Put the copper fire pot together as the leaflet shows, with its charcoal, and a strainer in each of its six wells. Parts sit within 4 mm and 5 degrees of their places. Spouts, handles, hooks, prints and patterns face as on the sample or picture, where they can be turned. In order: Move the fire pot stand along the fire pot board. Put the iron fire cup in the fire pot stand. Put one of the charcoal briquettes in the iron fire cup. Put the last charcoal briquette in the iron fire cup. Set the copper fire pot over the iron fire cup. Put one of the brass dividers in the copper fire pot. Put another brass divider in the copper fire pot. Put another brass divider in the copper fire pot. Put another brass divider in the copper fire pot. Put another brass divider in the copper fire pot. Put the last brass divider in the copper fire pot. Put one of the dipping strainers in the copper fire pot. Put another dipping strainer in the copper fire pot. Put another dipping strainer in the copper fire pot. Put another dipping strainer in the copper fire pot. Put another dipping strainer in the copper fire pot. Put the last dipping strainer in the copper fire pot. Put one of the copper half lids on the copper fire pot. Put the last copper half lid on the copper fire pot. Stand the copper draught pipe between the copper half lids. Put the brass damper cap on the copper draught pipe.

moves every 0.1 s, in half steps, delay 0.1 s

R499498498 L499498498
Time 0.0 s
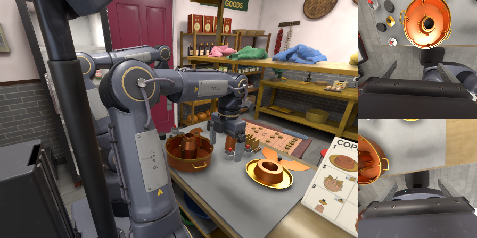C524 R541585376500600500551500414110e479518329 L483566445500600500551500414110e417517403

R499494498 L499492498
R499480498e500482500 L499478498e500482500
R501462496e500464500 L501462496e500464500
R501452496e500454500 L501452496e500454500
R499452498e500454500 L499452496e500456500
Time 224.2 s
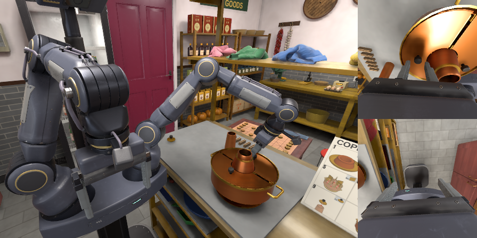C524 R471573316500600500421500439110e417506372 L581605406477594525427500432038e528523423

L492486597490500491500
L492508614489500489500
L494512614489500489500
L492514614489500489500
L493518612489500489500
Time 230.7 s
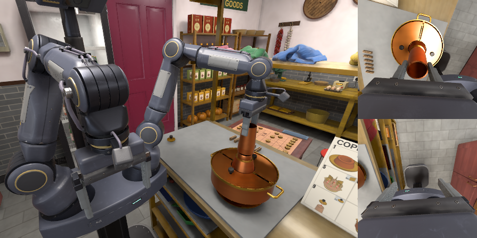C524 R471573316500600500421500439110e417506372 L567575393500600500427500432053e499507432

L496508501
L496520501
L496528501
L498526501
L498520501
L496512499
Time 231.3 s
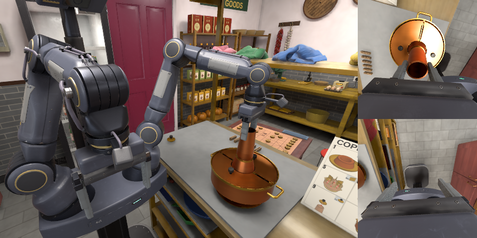C524 R471573316500600500421500439110e417506372 L567581393500600500427500432053e500507432

L496504499
hold
hold
L498498501501500498519
hold
hold
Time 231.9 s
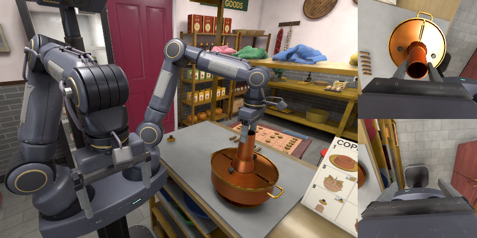C524 R471573316500600500421500439110e417506372 L567583393500600500427500432053e500507432

hold
hold
hold
L496480499
L496458501
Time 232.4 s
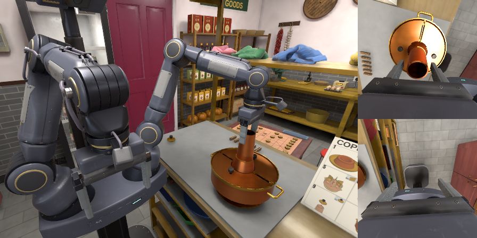C524 R471573316500600500421500439110e417506372 L567583393500600500427500432072e500507432

L496426501
L490410508
L469434537500498500500
L448474569500494500468
L435510588500492500500e403478490
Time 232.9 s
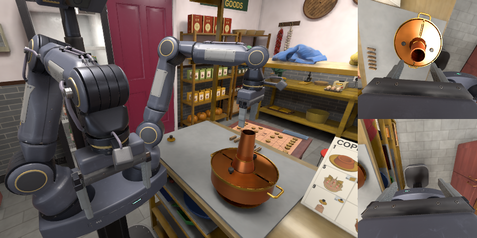C524 R471573315500600500421500439110e417506372 L563567398500600500427500431072e495505432

L432528590500492500500
L435538588500490500500
L435540586500490500500
L435540586500492500500
L435540588502492501500
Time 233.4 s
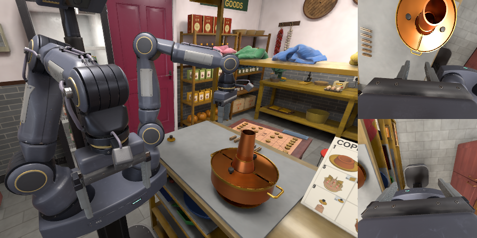C524 R471573316500600500421500439110e417506372 L547575421501600500433500425040e472501429

L435540588502490501500
L435540586500490500500e463500476
L435542586500492500500
L436544584502492501500
L436546584501492502500
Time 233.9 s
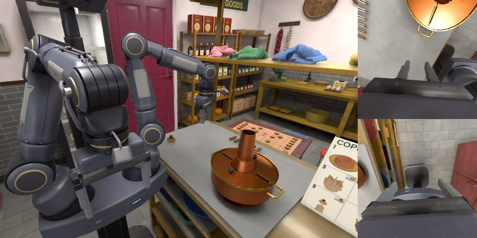C524 R471573316500600500421500439110e417506372 L531586443501600500439500421040e460501424

L438546585500490500500
L438548585500490500500
L438550585502490501500
L440550583502492501500e541496503
L440550583502492501500
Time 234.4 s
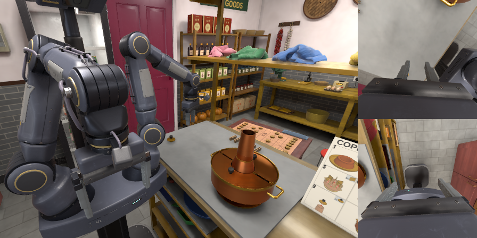C524 R471573316500600500421500439110e417506372 L515599465500600499446500416040e461501423

L438552583502490501500
L441552581500490500500
L441554581500492500500
L443554580502492501500
L444554578502492501500e673554549
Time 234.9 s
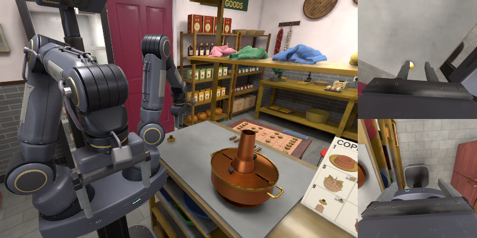C524 R471573316500600500421500439110e417506372 L500613486501600499453499412040e480502429

L446558577502492501500e666578568
L451568566502492501500
L462572550502494501500
L476562527
L491548510
